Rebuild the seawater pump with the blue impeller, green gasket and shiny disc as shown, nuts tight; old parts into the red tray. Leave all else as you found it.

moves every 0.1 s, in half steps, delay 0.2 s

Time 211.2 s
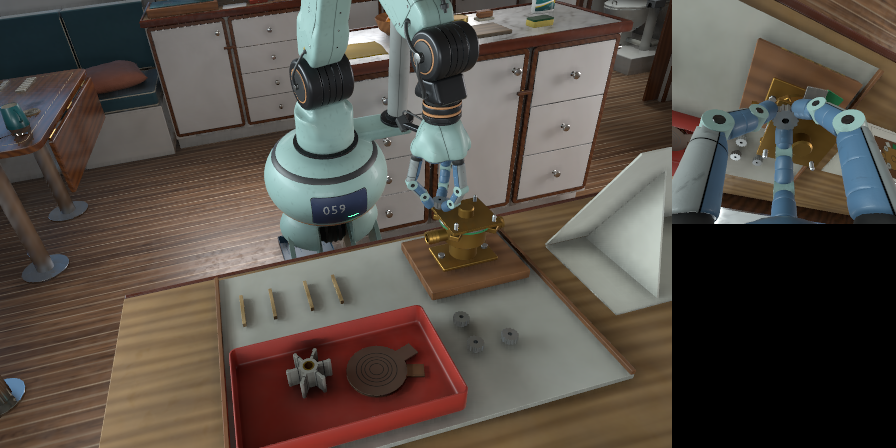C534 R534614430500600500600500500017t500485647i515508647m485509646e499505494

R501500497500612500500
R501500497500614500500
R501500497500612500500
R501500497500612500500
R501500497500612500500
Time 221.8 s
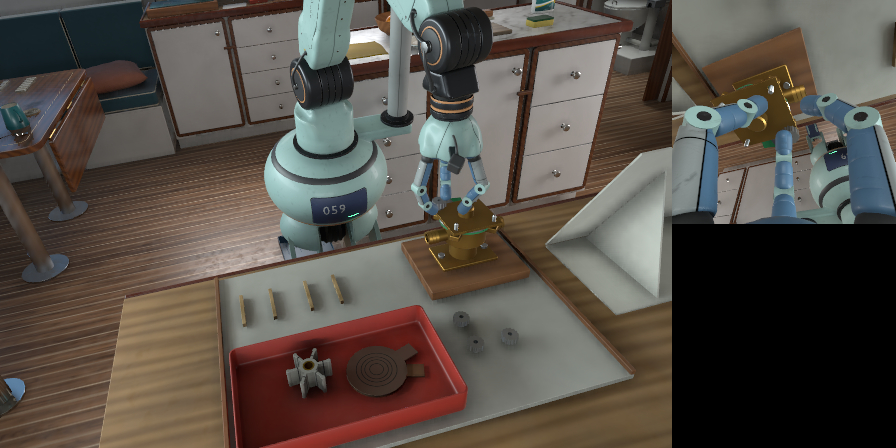C534 R535607415500600500415500553037t500474647i523513647m477513647e501509486

R504522413497410499500
R502544430497414499500
R503566455497416499500
R504582477499422498500
R501584493499440498500
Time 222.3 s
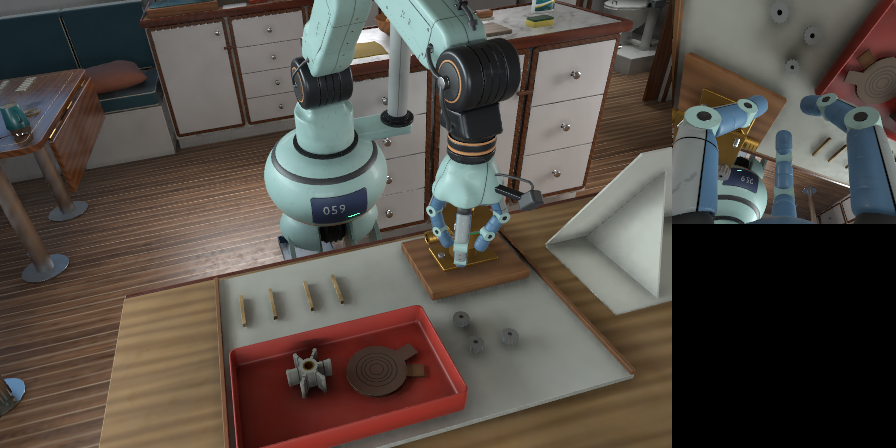C534 R536612390500600501404500471037t500474647i523513647m477513647e506524467

R499574498497462499500
R500554500497480499500
R501534502
R499516503
R500504500500500500500
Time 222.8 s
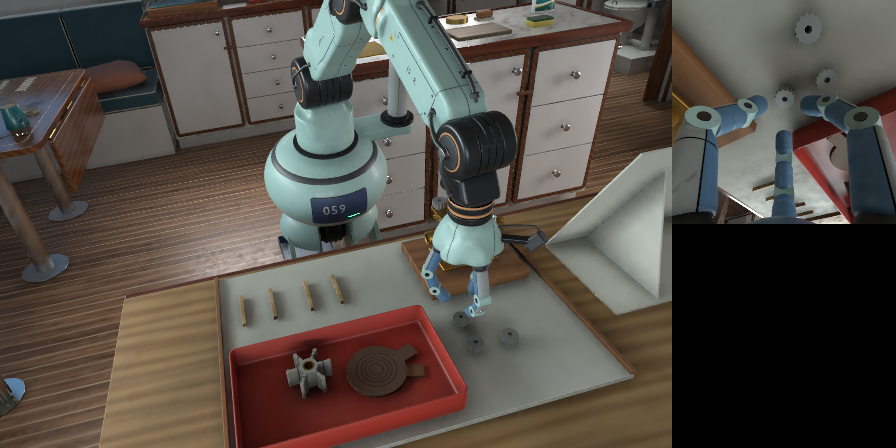C534 R536631387500600500428500430037t500474647i523513647m477513647e509532461

hold
hold
R500508500
R499516498
R497526499
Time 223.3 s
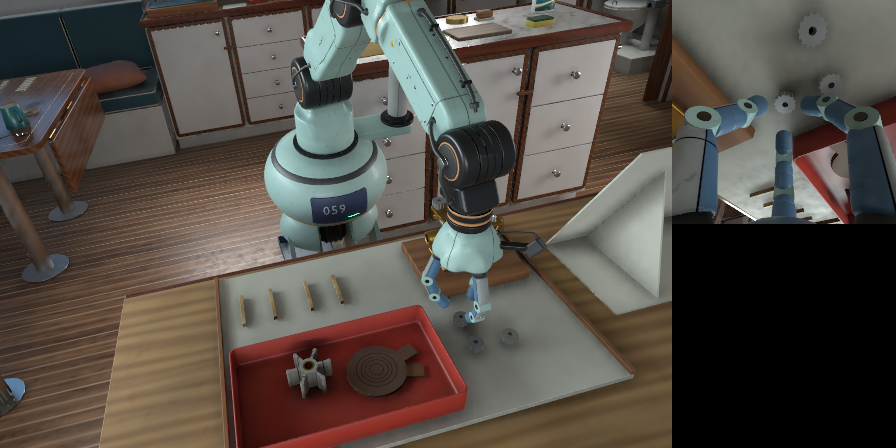C534 R536633387500600500429500430037t500474647i523513647m477513647e509533460

R497532499
R500528500
R500518500498500501500
hold
hold
